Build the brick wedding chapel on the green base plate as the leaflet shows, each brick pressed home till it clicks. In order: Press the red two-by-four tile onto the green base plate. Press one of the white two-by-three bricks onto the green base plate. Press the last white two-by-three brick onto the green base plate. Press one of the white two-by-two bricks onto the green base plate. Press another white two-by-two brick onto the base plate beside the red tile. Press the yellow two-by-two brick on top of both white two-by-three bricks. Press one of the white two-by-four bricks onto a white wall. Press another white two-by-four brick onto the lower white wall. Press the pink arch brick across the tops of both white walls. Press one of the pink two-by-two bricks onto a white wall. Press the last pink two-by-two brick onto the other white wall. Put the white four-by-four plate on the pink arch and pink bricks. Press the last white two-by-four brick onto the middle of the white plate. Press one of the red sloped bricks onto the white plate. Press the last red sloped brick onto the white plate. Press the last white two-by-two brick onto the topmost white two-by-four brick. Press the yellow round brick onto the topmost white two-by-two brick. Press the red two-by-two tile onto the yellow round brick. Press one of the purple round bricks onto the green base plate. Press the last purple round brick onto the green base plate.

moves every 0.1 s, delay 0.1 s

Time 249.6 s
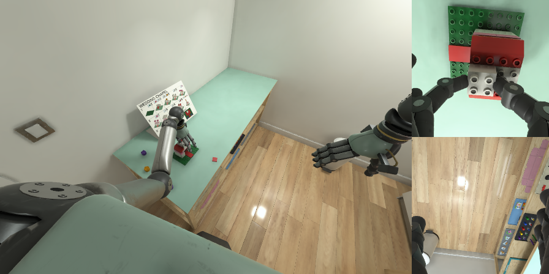C549 R609601305500600500407500536126t500425645i523574647m500574647r477574647e623508234 L463673388502600498417503556025t500523644i523422645m500481646r477422645e453628301 E520549

L499500500t500501500m500500501
Lm500499500
L499499499
L499498499t500501500
L499494499t500503500i500497499m500498500r500497499
L499488499t500508500i500490495m500492499r500490495
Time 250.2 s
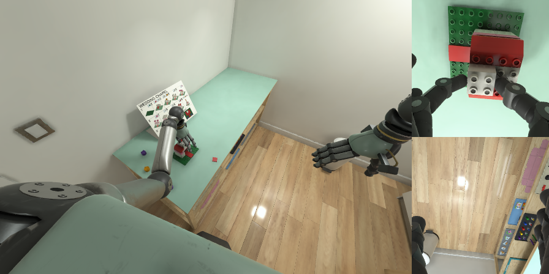C549 R609601305500600500407500536126t500425645i523574647m500574647r477574647e623508234 L463673388502600498417503556030t500526644i523422645m500478646r477422645e453628300 E520549

L499485499t500512501i500486493m500486500r500486492
L498485498t500512501i500486492m500487500r500486492
L488488492500496500500i500488492r500488491
L475492485500491500500t500504500i500489492r500489492
L463497479500488500500i500492493
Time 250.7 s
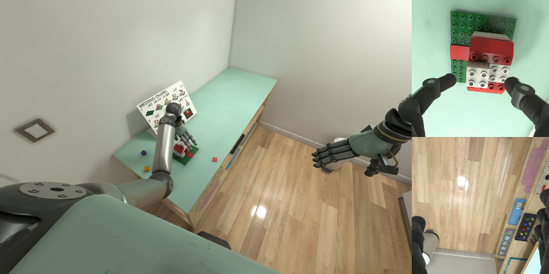C549 R609601305500600500407500536126t500425645i523574647m500574647r477574647e623508234 L459666385502600499415503552056t500538645i523405635m500464646r477404635e454628300 E520549

L457499475500486501500r500495496
L454503474500484501500
L454508474500484501500i500496496
L457514475500484501500i500496496r500499499
L458518475500484501500
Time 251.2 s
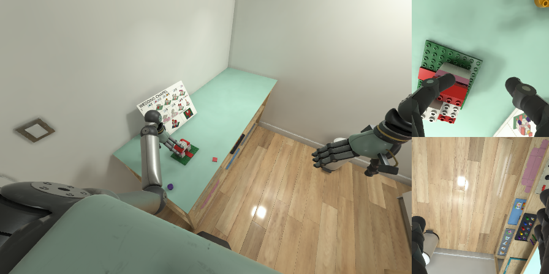C549 R609601305500600500407500536126t500425645i523574647m500574647r477574647e624508234 L435668373502600500403502526058t500539645i523402633m500463646r477398630e449634289 E520549

L459521476500485501500
L460524477500485501500
L461528477500484501500
L464529479500485500500i500496496
L470526482500487500500
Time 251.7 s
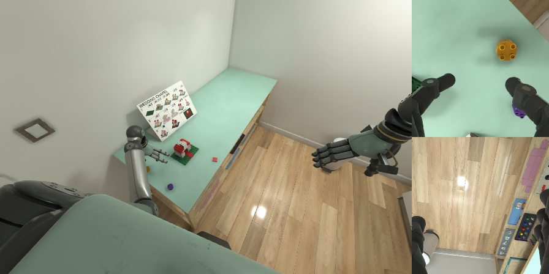C549 R609601305500600500407500536126t500425645i523574647m500574647r477574647e624508234 L413682361501600500400501496058t500539645i523402633m500463646r477397629e442638278 E520549

L479520487501490501500
L488511492
L496503497i500496496
hold
hold
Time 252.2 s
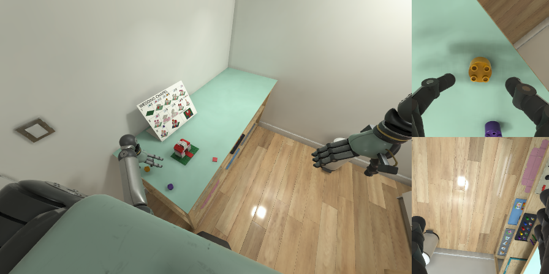C549 R609601305500600500407500536126t500425645i523574647m500574647r477574647e624508234 L405689357500600500401500485058t500539645i523402633m500463646r477397629e439639274 E520549

hold
L499499499500499500500i500496496
L499503499t500497500i500495495m500503500
L500510499499499500500t500493500m500507500
L500513498499499500500t500490500m500510500
L499513498500499500500t500488500m500511500
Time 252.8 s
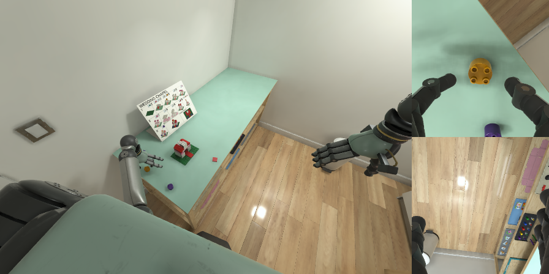C549 R609601305500600500407500536126t500425645i523574647m500574647r477574647e624508234 L405691357500600500401500483054t500537645i523402633m500465646r477397629e438639273 E520549

L500509499t500488500m500512500
L500503499t500488500m500511500
Lt500494499i500496497m500509498r500501501
Lt500487495i500499499m500521492r500505504
Lt500478490i500502502m500533483r500506505
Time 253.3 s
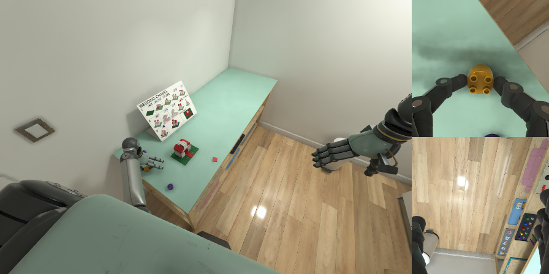C549 R609601305500600500407500536126t500425645i523574647m500574647r477574647e624508234 L405695356500600500402500482028t500524645i523402633m500478647r477398629e438639273 E520549

Lt500476489i500506505m500535482r500506505
Lt500476490i500506505m500536482r500506505
Li500506505r500506505
L500497499i500505504r500507505
L500492499i500504503r500506504
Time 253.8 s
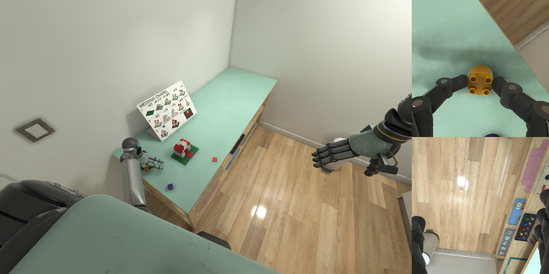C549 R609601305500600500407500536126t500425645i523574647m500574647r477574647e624508234 L405695356500600500402500483025t500522644i523407637m500479646r477406636e438639273 E520549

L500485500
L500479500r500504502
L499481499r500504502
Lr500504502
Lr500505502
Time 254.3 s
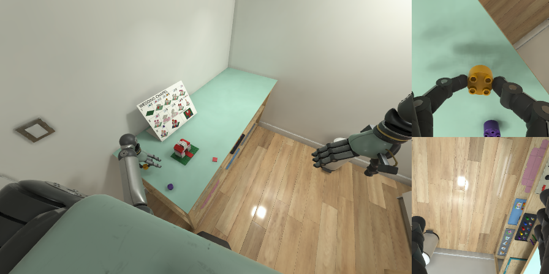C549 R609601305500600500407500536126t500425645i523574647m500574647r477574647e624508234 L405687356500600500402500483025t500522644i523410640m500479646r477414641e439639274 E520549

hold
Lr500505502
L504495504500503500500
L513488511500508500500
L522481518500512500500
